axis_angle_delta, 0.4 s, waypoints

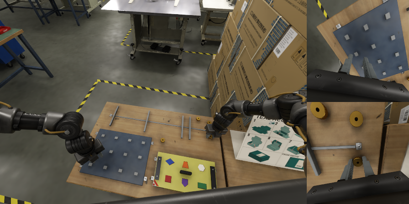R 452 -406 7, 0 0 -100, -10 -99 0, 27. L 355 255 110, 0 0 -100, 57 -82 0, 32. Base. Head -6 52. Camera 126 -8 817, 62 -6 -78, -10 -100 0

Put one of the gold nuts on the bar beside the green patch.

right position: -0.9 0.3 1.9; rotation: 0.00 0.00 1.00 5.9; gripper: 1.8
left position: 0.0 0.0 0.0
head: 0.1 0.0
